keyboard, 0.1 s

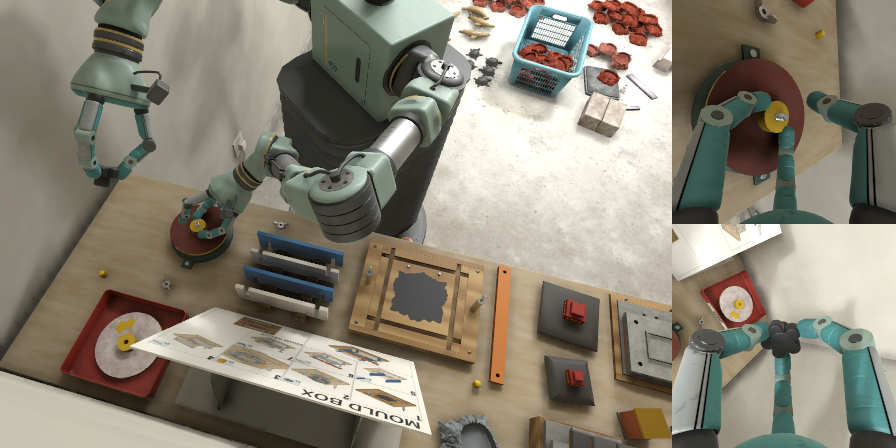R -313 473 360, -20 62 -76, -84 -51 -19, 30, tips 0 -23 145, 21 10 145, -21 10 145. L -283 799 464, -73 60 -33, -55 -80 -23, 40, tips 0 34 146, 23 -10 149, -23 -10 149. Base. Camera 856, 2 86 50, 100 -3 0

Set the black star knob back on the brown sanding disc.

R> x15 L> d1 r14 s1 z5 thumb 0 1 0 index 1 -1 0 middle -2 -1 0
